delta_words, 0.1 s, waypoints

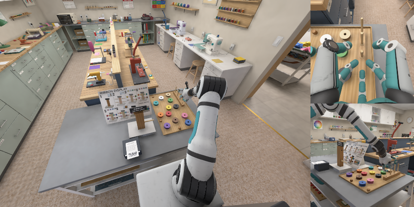R 275 724 833, -20 72 67, 73 56 -39, 61, tips 0 -53 147, 50 -17 147, 10 15 147, -26 36 147, -18 -6 147. Base. Camera 844, 0 71 70, 100 0 0

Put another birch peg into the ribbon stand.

R left 5 down 18 away 16 close 1t500500500i500500500m500499500r500500500l500500500 B500500500
